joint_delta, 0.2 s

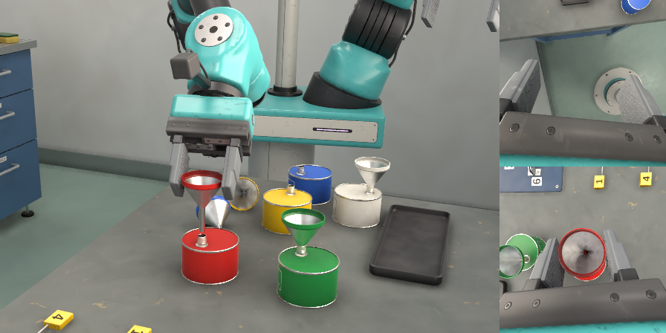R joints -14 66 68 -81 25 -102, 918 -31 120, 70 -1 -72, -2 -100 -1, 48. L joints -3 5 126 -18 24 164, 506 309 277, 44 -21 -88, -47 -88 -3, 94. Camera 1622 102 382, -94 -11 -32, -12 99 3

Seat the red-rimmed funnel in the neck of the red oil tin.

R503505500486497513490 L500500500501500499500
